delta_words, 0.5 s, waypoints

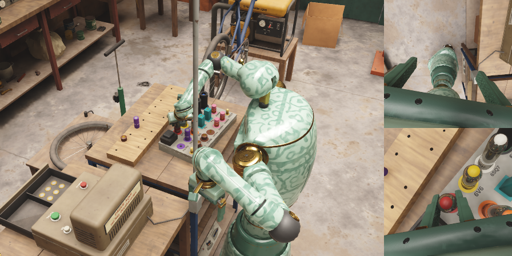R -79 1286 1601, -18 83 52, 94 0 33, 28. L 43 1056 881, 0 100 1, -72 -1 69, 110. Base. Camera 1390, 0 64 77, 100 0 0

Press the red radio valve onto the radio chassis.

R left 1 down 17 away 3 tipaway 0 close 27 L left 1 away 1 tipaway 0 B500500500
